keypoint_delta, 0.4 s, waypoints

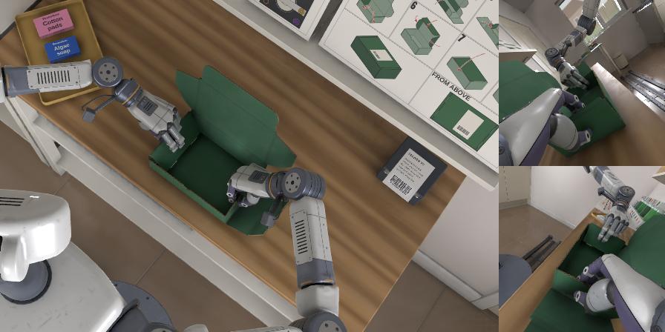R 81 1483 447, -18 97 -14, -82 -7 57, 0, tips 14 37 124, 23 50 124, 4 50 124, -10 43 56, -22 42 51. L -85 1473 585, 37 90 -25, -73 44 52, 22, tips 15 -29 124, 24 -66 125, 7 -67 124, -10 -41 61, -21 -40 56. Base. Camera 2385, 7 94 34, 100 -7 0

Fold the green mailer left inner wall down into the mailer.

R501501502500500499500500499t502521491i499494497m501488494r500500500l500500500 L512518490486502505464523521t501491498i500504499m500504499r500500499l500500500 B500500500
